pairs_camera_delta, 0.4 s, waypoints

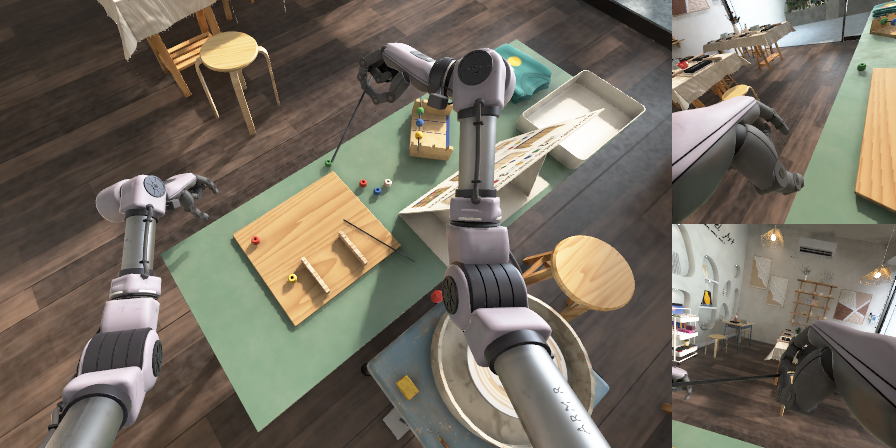R 54 -260 623, -65 22 72, -45 -89 -13, 0, tips 15 38 108, 21 50 110, 5 44 67, -12 41 60, -27 39 54. L -339 -56 854, 34 43 84, -9 90 -43, 39, tips 15 -9 124, 24 -83 126, 5 -44 74, -11 -40 66, -27 -38 59. Base. Head 0 65. Camera 806, 0 -43 -90

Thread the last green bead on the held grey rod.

R: position x=+0 y=+1 z=+0 rotation rx=-0.1 ry=+0.0 rz=+0.0 thumb thumb_x=+1 thumb_y=+4 thumb_z=-2 index index_x=+0 index_y=-4 index_z=-2 middle middle_x=+0 middle_y=+0 middle_z=+0 ring ring_x=+0 ring_y=+0 ring_z=+0 little little_x=+0 little_y=+0 little_z=+0 | L: position x=+0 y=+2 z=+0 rotation rx=-0.1 ry=+0.0 rz=+0.0 grip=-1 thumb thumb_x=+1 thumb_y=+0 thumb_z=+0 index index_x=+0 index_y=+0 index_z=+0 middle middle_x=+0 middle_y=+0 middle_z=+0 ring ring_x=+0 ring_y=+0 ring_z=+0 little little_x=+0 little_y=+0 little_z=-1 | base forward=+62 left=-100 turn_left=-4.7
